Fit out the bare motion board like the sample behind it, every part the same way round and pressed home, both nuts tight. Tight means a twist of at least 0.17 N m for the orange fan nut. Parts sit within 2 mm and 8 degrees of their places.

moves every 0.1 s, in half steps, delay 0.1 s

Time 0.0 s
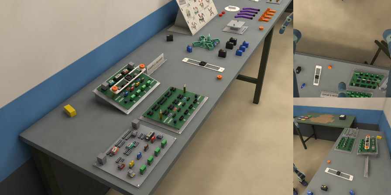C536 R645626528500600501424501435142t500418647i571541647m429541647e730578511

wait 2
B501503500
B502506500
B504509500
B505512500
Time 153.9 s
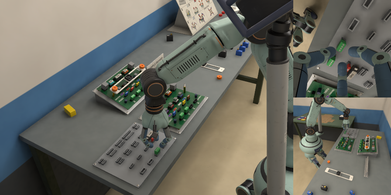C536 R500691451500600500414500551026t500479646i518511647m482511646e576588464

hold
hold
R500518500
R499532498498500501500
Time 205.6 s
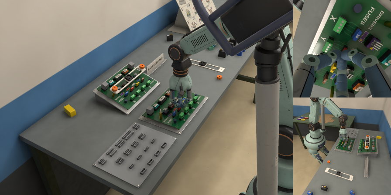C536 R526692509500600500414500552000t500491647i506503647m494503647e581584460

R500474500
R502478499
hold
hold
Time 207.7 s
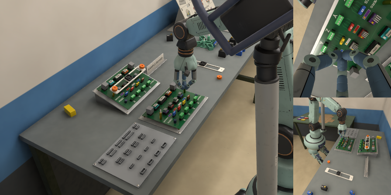C536 R531676519500600500414500552000t500492646i507504647m493504646e586582459

B530476500
B527478500
B517486500
hold
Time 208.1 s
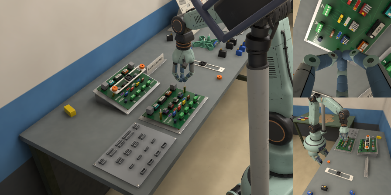C536 R530676535500600500414500552000t500492646i507504647m493504646e585582474

R499498493502500499500
hold
hold
hold
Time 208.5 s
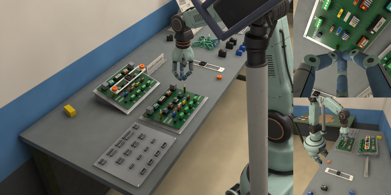C536 R530676536500600500414500552000t500492646i507504647m493504646e585582476

hold
Rt500497500i497498497m503498498
Rt500484499
Rt500482500i497498498
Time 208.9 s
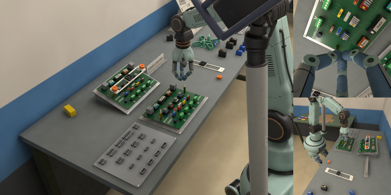C536 R530676536500600500414500552001t500490646i507504646m493504646e585582476

Rt500479501
Rt500475501
Rt500477500
hold
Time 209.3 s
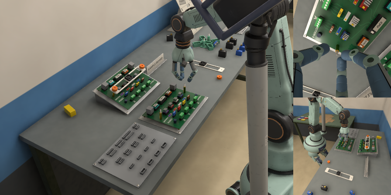C536 R530676536500600500414500552019t500462647i506503645m493503645e585582476

hold
hold
hold
R506492516
R514484538
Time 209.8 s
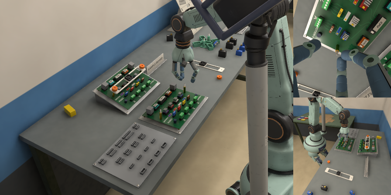C536 R530676536500600500414500552026t500451646i506503645m493503645e585582476

R524488566500502500500
R532494591
R537500607503502500500
R541502614503502500500
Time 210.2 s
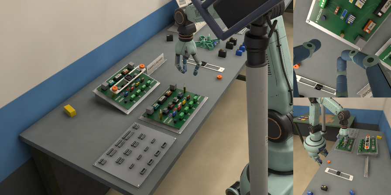C536 R535674549500600500415500552026t500451646i506503645m493503645e583584482

R541506614
R542508616502502499500
R542510619503502500500
R541512614503502500500
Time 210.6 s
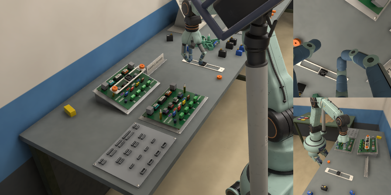C536 R544675575500600500415500553026t500451646i506503645m493503645e580592497

R541518614503502500500
R541524614503502500500
R539532608503502500500
R533540595503502500500
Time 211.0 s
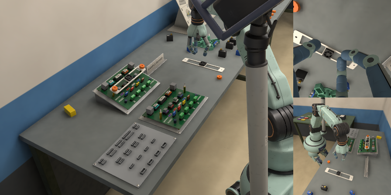C536 R553678600500600501416499555026t500451646i506503645m493503645e580607517

R523546564
R511546535
R504528515
hold
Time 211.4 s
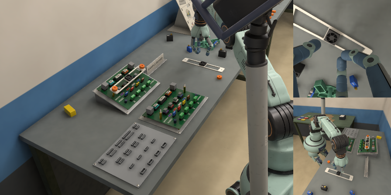C536 R559688614500600501417499555026t500451646i506503645m493503645e581623530

hold
hold
hold
R500518497
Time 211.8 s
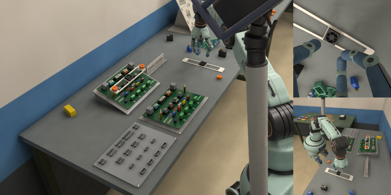C536 R559689615500600502417499555026t500451646i506503645m493503645e581624530

R502538493499502498500
R504546492
R502546493499500498500
R502536496
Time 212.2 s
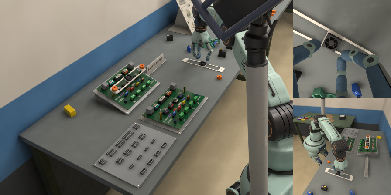C536 R559696614500600501417500556026t500451646i506503645m493503645e581623529

R502528499
R502516499
hold
hold
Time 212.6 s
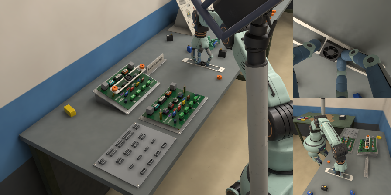C536 R560702613501600501417500556026t500451646i506503645m493503645e581624530

Rt500505500i497499501m503499501
hold
Rt500505500
Rt500505500
Rt500505500
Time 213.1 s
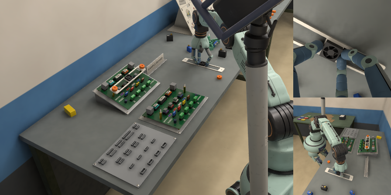C536 R560702613501600501417500556023t500456647i506503648m493503648e581624530

Rt500505500
Rt500502500i494498497m506498497
Rt500508498i487493492m513494492
Rt500514496i480489486m520490486
Rt500516496i479489485m521489485
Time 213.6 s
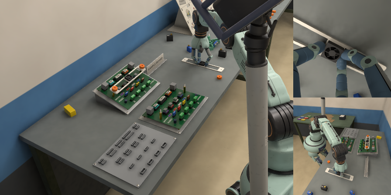C536 R560702613501600501417500556020t500459647i506502647m494502647e581624530

Ri478489485m521489485
hold
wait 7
R500496500
R500490500
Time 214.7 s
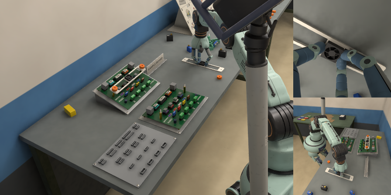C536 R560702613500600501417500556018t500460646i505502647m494502647e581624530

R500484500
R500482500
R500488500
R500496500
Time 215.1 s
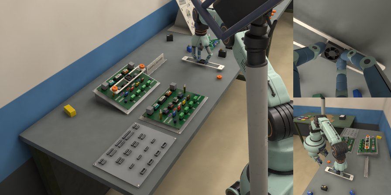C536 R560699613501600501417500556018t500460646i505502647m494502647e581623529

hold
hold
R499478496
R495454488500498500500
R486436468500484500500
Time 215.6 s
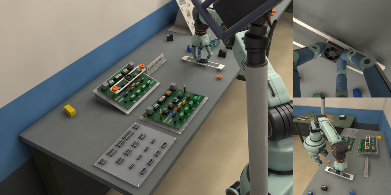C536 R559697613501600501417500556018t500460646i505502647m494502647e581622529

R477432444499470498500
R467436423499460498500
R461446407498454501500
R459456398498452501500
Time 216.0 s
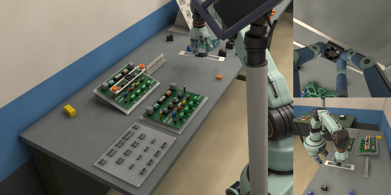C536 R555683602501600501408501538018t500460646i505502647m494502647e580609519

R457464395497452500500
R455474394497452500500
R454480392498450501500
R455484394498452501500
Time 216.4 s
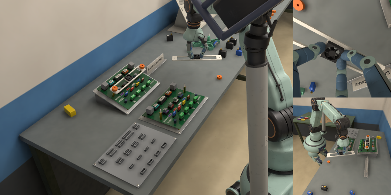C536 R545675579500600500400500502018t500460646i505502647m494502647e579594501

R456488391497452500500
R454494389496452501500
R454498392497452503500
R454502392498450501500
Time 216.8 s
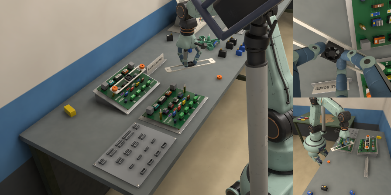C536 R535672555500600499406500466018t500460646i505502647m494502647e581586485

R454506392498450501500
R454512392497450503500
R455518394497450503500
R460528403498452501500
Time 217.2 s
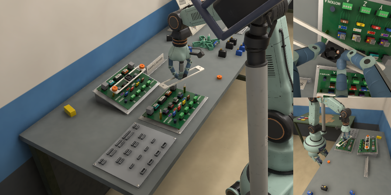C536 R525674531499600499425499433018t500460646i505502647m494502647e585582475

R467536420498458501500
R479540450497474503500
R489538478498490501500
R496524493
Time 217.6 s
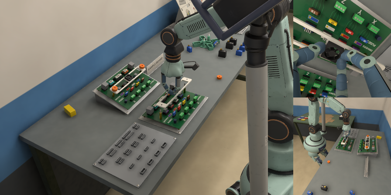C536 R518680515499600498447498415018t500460646i505502647m494502647e585581472

R499508498498500501500
hold
hold
R497500505
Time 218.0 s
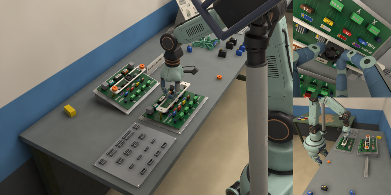C536 R518684513498600497449497414018t500460646i505502647m494502647e584581473

R495500509502500499500
R496500511
R498500510
R498500507
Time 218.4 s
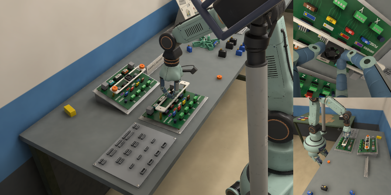C536 R517684515499600498449498414018t500460646i505502647m494502647e583582474

hold
hold
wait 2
R502502499502500499500
R502506499
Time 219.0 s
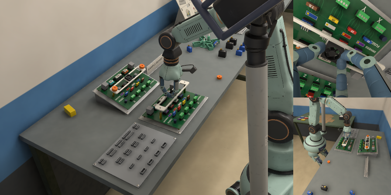C536 R516684516499600498449498414018t500460646i505502647m494502647e582582474

R500508500
R500512500
R500516500
R500516500
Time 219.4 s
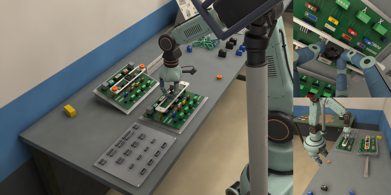C536 R517686515500600498449498414018t500460646i505502647m494502647e582582474

R501514502
R500510500
R500508500
hold
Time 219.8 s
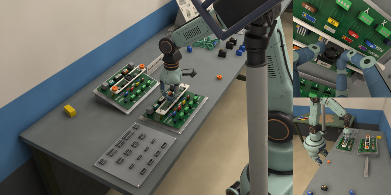C536 R517689516500600498449498414018t500460646i505502647m494502647e580583475

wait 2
Rt500488500i503502500m499502500
Rt500486500
Rt500485501
Rt500492500
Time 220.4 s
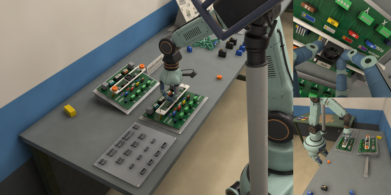C536 R517689515499600498449498414025t500453646i507503647m493503647e580583475

Rt500501500
Rt500505500
Rt500505500i499500499
Rt500503500
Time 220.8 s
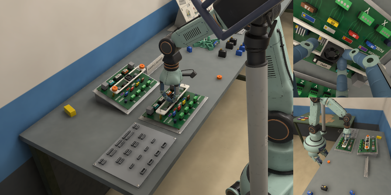C536 R517690515500600498449498414030t500448647i508504647m493504647e580583475

hold
Rt500501500
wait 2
R497496497
R496492495
R499486498
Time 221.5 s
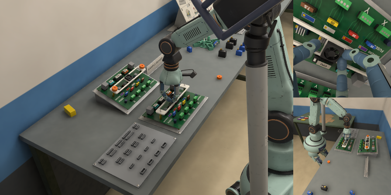C536 R517689515500600498449498414028t500451647i507504647m493504647e580583475

R500478500
R500470500
R502468499
R500480500
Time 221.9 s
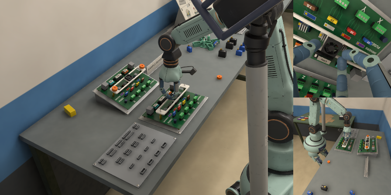C536 R516686515500600498449498414028t500451647i507504647m493504647e582582474

R500494500
hold
hold
R505480509t500512500i516510500m484510500
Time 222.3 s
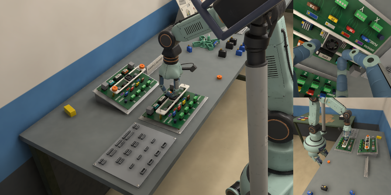C536 R516682515499600498449498414028t500451647i507504647m493504647e583582473

R511462519
R522470536503500500500t500512500i514508500
R529486547t500513500
R520496533502500499500t500503499i498498499m502498498
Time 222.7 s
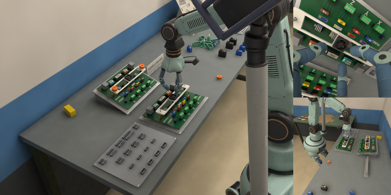C536 R520676521499600500449499414042t500464647i522513647m478513647e585581473

Rt500510496i484491492m516490491
Rt500504499i497498499m503498499
Rt500513497i490494495m510494495
Rt500500502i510506504m490506504
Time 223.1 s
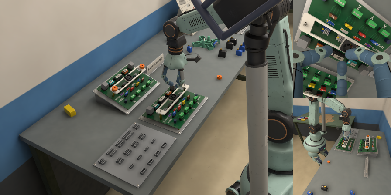C536 R522676523500600500449500414024t500473645i514508643m486508643e585581473

B500499500
B501496500
B503492500
B504488500
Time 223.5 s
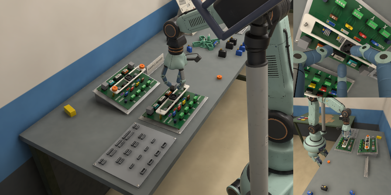C536 R522676524500600500449500414036t500473646i522513646m478512646e586581474

B505485500
B506483500
B507480500
B508477500
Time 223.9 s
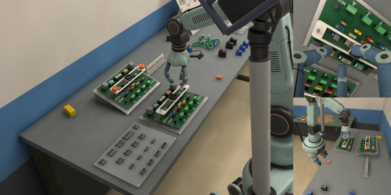C536 R526676530500600500449500414037t500473646i523513646m477513646e589581479

B509475500
B510472501
B510470501
B511468500
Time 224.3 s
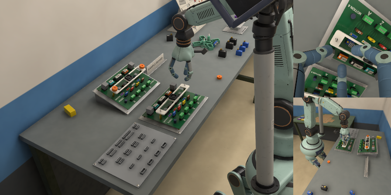C536 R532676541500600500449500414037t500473646i523513646m477513646e595581489

B512467500
B512465500
B512463500
B513462500
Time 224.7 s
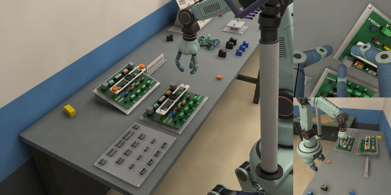C536 R540676555500600500449500414037t500473646i523513646m477513646e602581503

B514462500
B514462500
B513461501
B513461501
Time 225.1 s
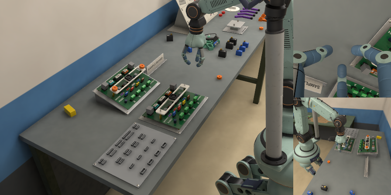C536 R548676570500600500449500414037t500473646i523513646m477513646e611581518

R501500502 B513461500
B513462500
B513463500
B513464500
